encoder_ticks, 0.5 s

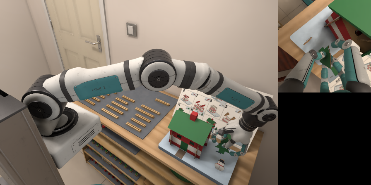R joints 56 68 50 10 75 -55, 467 -528 921, 1 27 -96, 100 -8 -1, 2, tips 0 -6 144, 41 -13 147, 6 8 146, -6 8 146, -41 -13 147. Torso joints 760. Base. Camera -161 -499 1577, 67 45 -59, 55 -84 -1
2685,2825,2615,2159,2898,1424,2,0,-6,144,41,-13,147,6,8,146,-6,8,146,-41,-13,147,760,0,0,2048

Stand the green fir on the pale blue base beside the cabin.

2659,2895,2544,2166,2887,1447,0,0,4,138,40,-13,147,1,2,142,-2,2,142,-40,-13,147,760,0,0,2048
